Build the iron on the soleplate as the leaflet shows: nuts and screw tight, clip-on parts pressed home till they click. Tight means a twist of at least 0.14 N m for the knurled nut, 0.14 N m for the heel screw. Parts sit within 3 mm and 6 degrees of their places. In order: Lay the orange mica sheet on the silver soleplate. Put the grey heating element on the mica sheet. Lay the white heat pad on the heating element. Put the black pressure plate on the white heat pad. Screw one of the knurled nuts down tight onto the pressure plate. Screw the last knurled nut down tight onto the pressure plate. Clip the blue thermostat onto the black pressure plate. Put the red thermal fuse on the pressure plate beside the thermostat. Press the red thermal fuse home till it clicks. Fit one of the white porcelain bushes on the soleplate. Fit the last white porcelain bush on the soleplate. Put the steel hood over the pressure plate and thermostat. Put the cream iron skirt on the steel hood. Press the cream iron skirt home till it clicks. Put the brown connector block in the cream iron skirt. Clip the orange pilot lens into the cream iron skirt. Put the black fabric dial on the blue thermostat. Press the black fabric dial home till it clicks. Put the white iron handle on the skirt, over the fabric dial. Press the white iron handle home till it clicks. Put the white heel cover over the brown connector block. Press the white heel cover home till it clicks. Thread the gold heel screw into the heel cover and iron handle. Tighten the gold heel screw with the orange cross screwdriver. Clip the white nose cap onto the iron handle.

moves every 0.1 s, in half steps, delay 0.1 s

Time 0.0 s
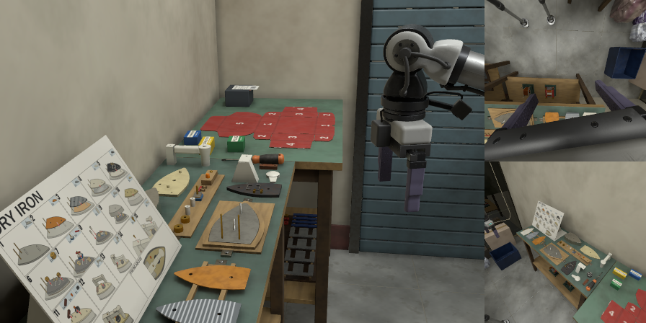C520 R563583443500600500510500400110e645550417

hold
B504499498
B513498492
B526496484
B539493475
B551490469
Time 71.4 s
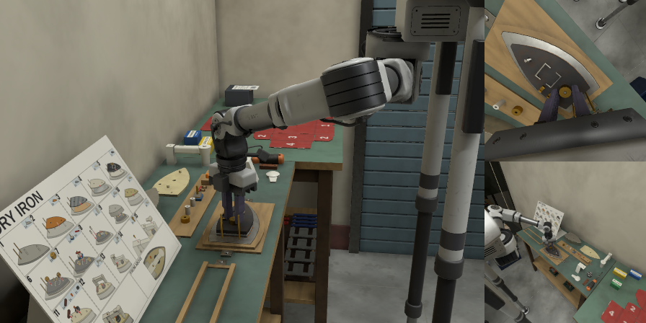C520 R494632521501600501579500439026e546541454

R500500500500378500500
R500500500500378500500
R500500500500378500500
R500500500500378500500e500514500
R500500500500376500500
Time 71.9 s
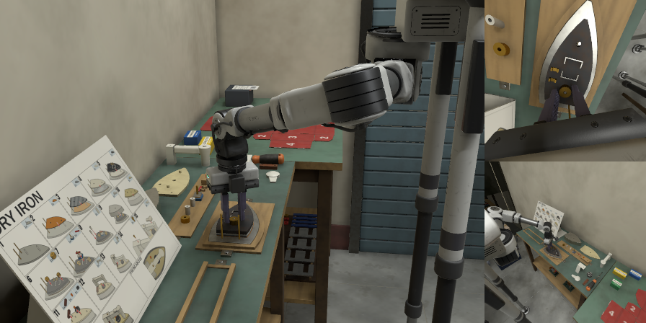C520 R494632521500600501591499541026e546543454

R500500500500376500500
R500500500500378500500
R500500500500378500500
R500500500500376500500e500516500
R500500500500376500500
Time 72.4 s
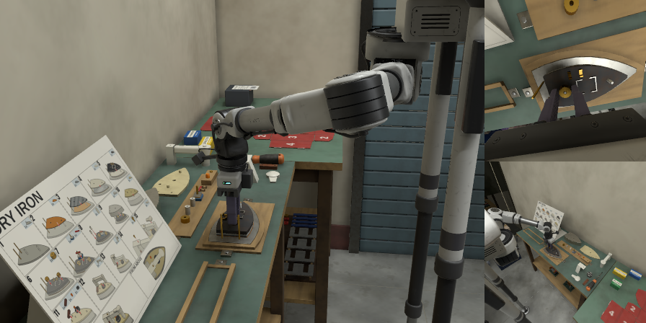C520 R494632521500600500507500600026e547546453

R500502500500378500500
R500500498498378500500
R500500500498382500500
R500500500500402500500
R500500500500428500486
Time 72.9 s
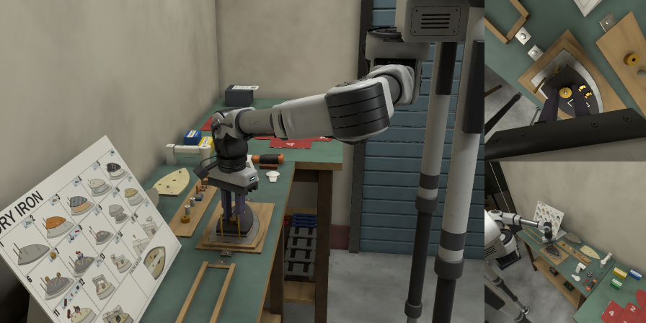C520 R493632521500600499415501553026e547549453

R500500500500460500500
R500500500500484500500
hold
R500500500500504500500
R500500500500526500500e500502500
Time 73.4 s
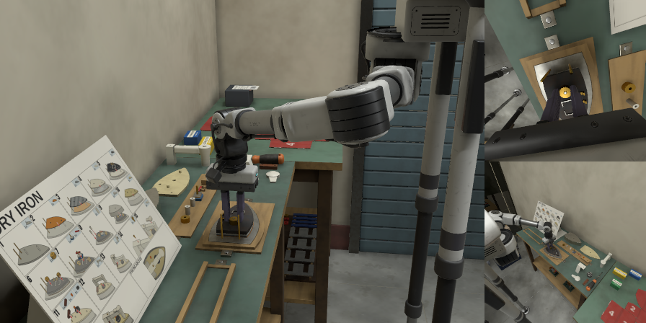C520 R493632521501600500402501521020e547550452

R500500500500552500500
R500500500500586500500
R500500500500610500500
R500500500500622500500
R500500500500626500500e498492502
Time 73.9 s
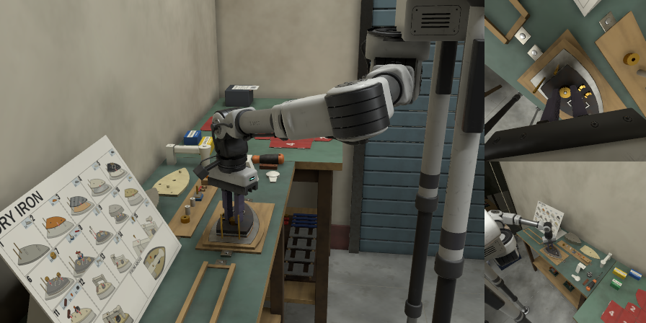C520 R493633521500600500428500570020e547548453

R500500500500626500500
R500500500500626500500
R500500500500626500500
R500500500500626500500
R500500500500626500500
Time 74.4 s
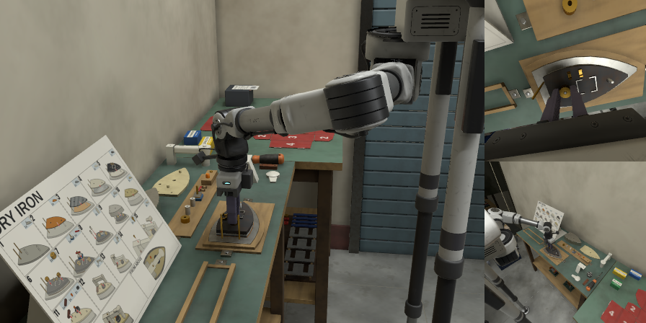C520 R493633521500600500530500595020e547545453

R500500500500626500500e498494502
R500500500500626500500
R500500500500626500500
R500500500500628500500
R500500500500628500500
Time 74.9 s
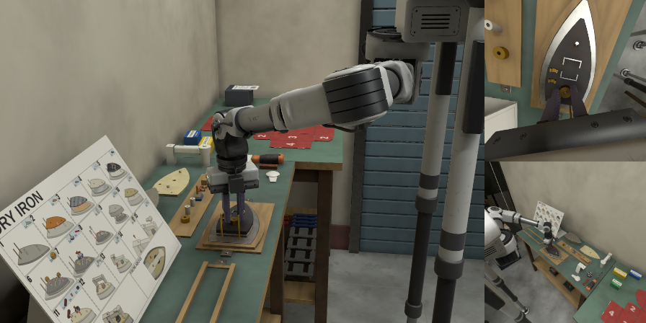C520 R494633521500600501599500515020e546543454

R500500500500626500500e496496503
R500500500500622500500
R500500500500606500500
R500500500500588500500
R500500500500576500500
